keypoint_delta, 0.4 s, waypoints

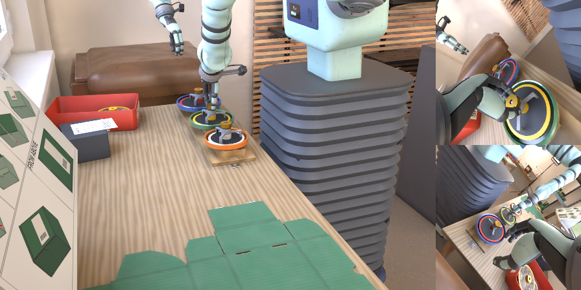R -149 337 1498, 0 100 0, 41 0 -91, 42, tips 13 12 104, 20 67 105, 5 66 105. L -27 440 1230, 0 100 0, 27 1 -96, 22, tips 13 -21 104, 21 -55 105, 5 -55 105. Base. Camera 529, -1 42 91, 100 2 0

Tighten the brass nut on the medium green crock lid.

R500500500498500504502500496t500500500i499500499m500500500 L499500501477500516527501482t500480494i498508498m500509496
